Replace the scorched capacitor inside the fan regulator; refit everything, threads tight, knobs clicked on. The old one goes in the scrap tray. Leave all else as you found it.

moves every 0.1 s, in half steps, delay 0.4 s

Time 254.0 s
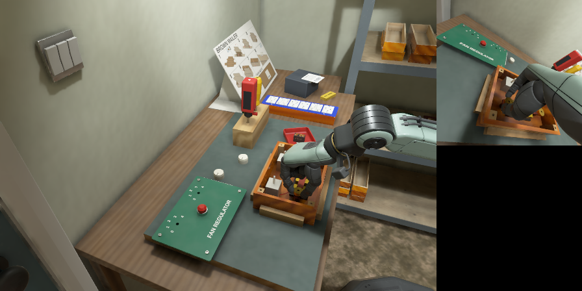C537 R543642388499600500424500565008t519536648i521571650m508554576r487552568e654601370

Rt500499500i500501500
hold
Ri500501500
Rt500499500
Ri499500500
R505498507501488498500
R508496515501472498500
R503496521500466500500i500500499
R492498522500466500500
R478500489500476500500t500501500
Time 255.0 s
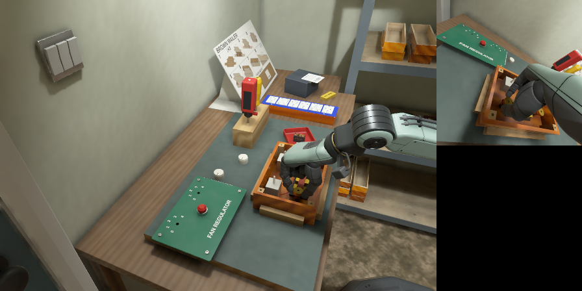C537 R543642388499600500424500565012t519533648i521574650m508554576r487552568e654601370

R467500446
R488500446t503505499
R524498478t504508499
R546500526t501503500i500502501m500500502r500498504
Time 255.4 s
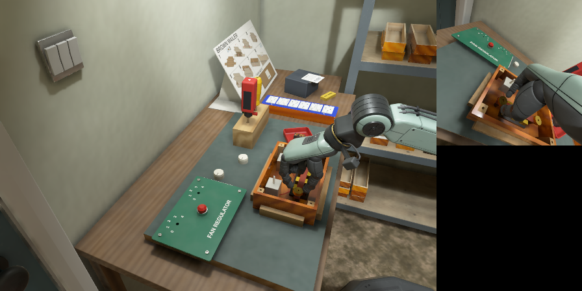C537 R544641392500600500413500549013t519532649i521574650m508554576r487552568e656601370

R543500563i499503501m500498508r500499506
R513502556i499500500m500498509r500499506
R475502521i500497499m500498505r500498505
R454500474m500499504r500498504
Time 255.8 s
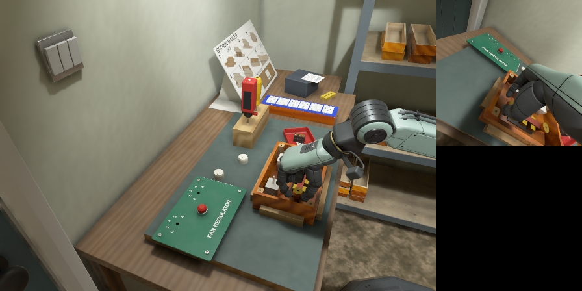C537 R543642384500600501409500542011t519534648i521574649m508554576r487552568e656601370

R458500435m500500503r500499504
R490500441t506503500
R522498477t510509499m499501502
R543500526t503503500m499501502
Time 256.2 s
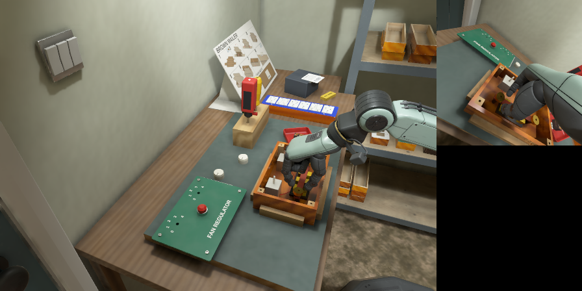C537 R545642393500600500409500542011t519535649i520577650m508552584r487550575e657600369

R542498565t500501500m500501502r500499501
R512500554t499499500m500500502
R473502519t499499500
R454500471
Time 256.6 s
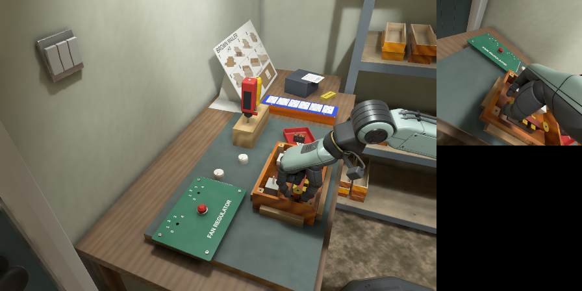C537 R543642384500600501409500542011t520535649i521577650m508552587r487549578e657601370

R458500435
R490500444
R525498479t506508499
R545500528t502503500
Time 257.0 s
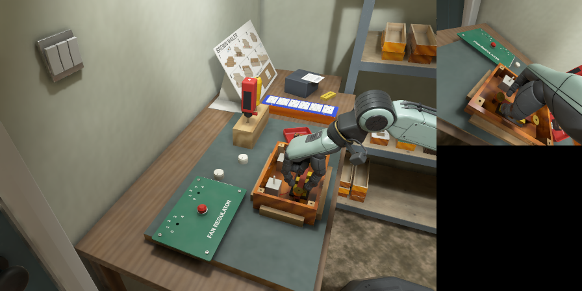C537 R545642393500600500409500542011t520535649i521578650m508552589r487548579e657600369

R542498562499498502500t500501500
R513502540500488500500
R479506490500476500500t499499500
R471502475500470500500
